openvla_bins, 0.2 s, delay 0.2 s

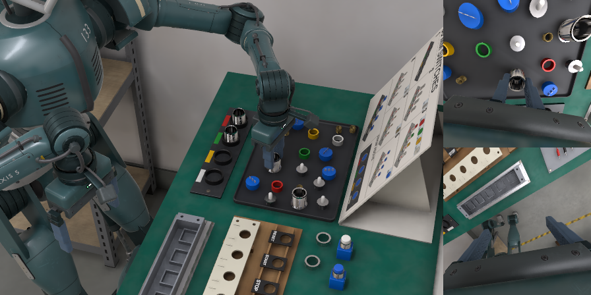R -227 128 1273, 4 73 68, -57 58 -58, 110. L 117 24 1660, 5 73 68, -55 59 -59, 29. Base. Camera 1195, -4 -73 -68

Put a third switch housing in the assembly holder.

128 128 128 128 128 128 255 115 120 125 128 128 128 61 128 128 128
